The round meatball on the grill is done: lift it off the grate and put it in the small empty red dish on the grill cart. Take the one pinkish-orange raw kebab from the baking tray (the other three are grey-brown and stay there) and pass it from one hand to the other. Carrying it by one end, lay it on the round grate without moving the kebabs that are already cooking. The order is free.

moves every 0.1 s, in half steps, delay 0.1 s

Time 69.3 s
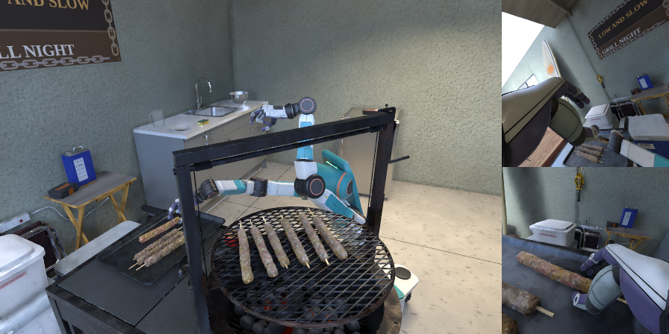C522 R403688558460581457416487553044t515518622i524577623m506577623r491531577l482532568e503679617 L504581566439576523579561507045t515483622i523423623m506422623r491469578l482468571e554636528

hold
Rl500500501
hold
R502498499500502500500
R501500497500506500500
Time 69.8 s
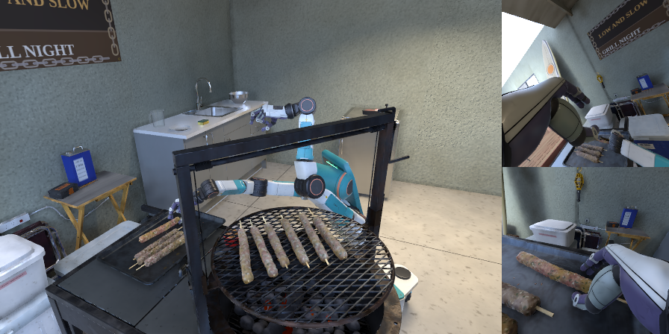C522 R403688558460581457416487553045t515518622i524577623m506577623r491532579l482532570e502679618 L504581566439576523579561507045t515483622i523423623m506422623r491469578l482468571e554636528

R499500494499512503500
R499500492499514503500
R499500492498516501500
R501500493498514501500
R501502493499512503500
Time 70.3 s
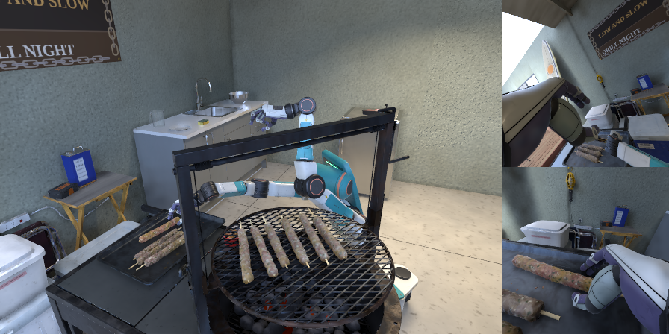C522 R402689557455580461423487563045t515518622i524577623m506577623r491532579l482532570e505678610 L504581566439576523579561507045t515483622i523423623m506422623r491469578l482468571e554636528

R498504496498508501500
R500506496500506500500
hold
hold
hold
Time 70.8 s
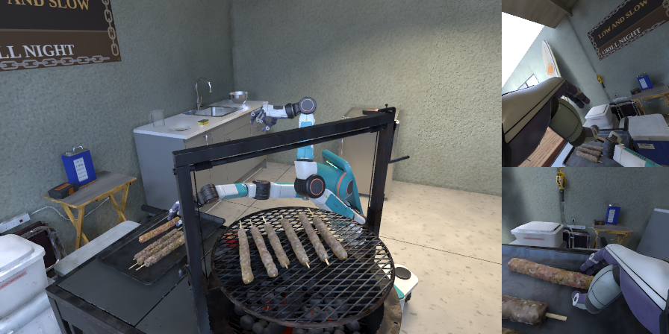C522 R402689556452580464427487567043t516519622i524577623m506577623r491532579l482532570e506678607 L504580566439576523579561507045t515483622i523423623m506422623r491469578l482468571e554636528

Rt499502500i500497500m500497500
Rt499505500i500493500m500493500
Rt499509500i500490500m500491500
Rt498510500i500489500m500490500
Rt498509500i500489499m500489500
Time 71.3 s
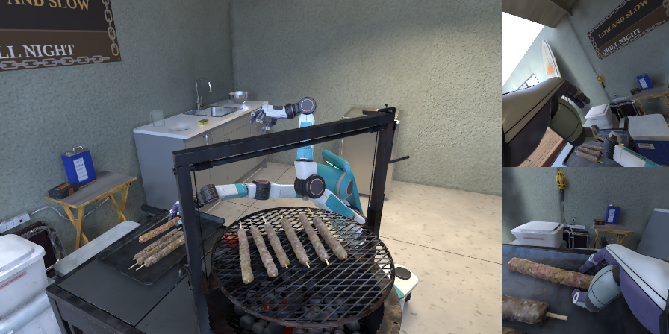C522 R402690556452580464427487567033t517523622i524570623m506571623r491532579l482532570e506678607 L504581566439576523579561507045t515483622i523423623m506422623r491469578l482468571e554636528

R500502500t498509500i500495499m500495500
Rt499503500i500495499m500494500
Rt499505500
R501504497500500500500t499505500i499497500
Ri499497500m499495499 L500500500
